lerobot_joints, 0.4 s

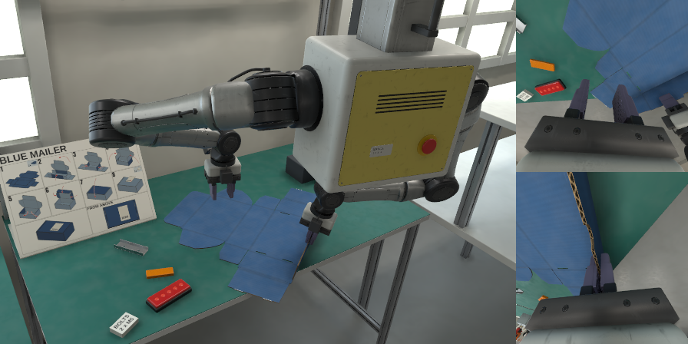R joints 18 26 -80 112 16 -81 123, 238 -28 865, 12 13 -98, -66 -73 -18, 3. L joints 63 54 -101 125 56 -73 75, 347 228 1001, 1 0 -100, -4 -100 0, 40. Torso joints 542. Base. Camera -767 589 1733, 80 -34 -49, -35 -93 7
{"right_j1.pos": 17.7, "right_j2.pos": 25.8, "right_j3.pos": -80.1, "right_j4.pos": 112.0, "right_j5.pos": 16.2, "right_j6.pos": -80.8, "right_j7.pos": 122.5, "right_grip.pos": 3, "left_j1.pos": 63.0, "left_j2.pos": 54.3, "left_j3.pos": -101.3, "left_j4.pos": 125.1, "left_j5.pos": 56.4, "left_j6.pos": -73.4, "left_j7.pos": 75.3, "left_grip.pos": 42, "t1.pos": 542.1, "forward.pos": 0.0, "left.pos": 0.0, "turn_left.pos": 0.0}

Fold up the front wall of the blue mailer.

{"right_j1.pos": 11.9, "right_j2.pos": 19.6, "right_j3.pos": -74.6, "right_j4.pos": 109.0, "right_j5.pos": 8.9, "right_j6.pos": -86.4, "right_j7.pos": 139.1, "right_grip.pos": 0, "left_j1.pos": 62.6, "left_j2.pos": 56.0, "left_j3.pos": -101.3, "left_j4.pos": 126.5, "left_j5.pos": 55.9, "left_j6.pos": -73.4, "left_j7.pos": 77.1, "left_grip.pos": 42, "t1.pos": 542.2, "forward.pos": 0.0, "left.pos": 0.0, "turn_left.pos": 0.0}
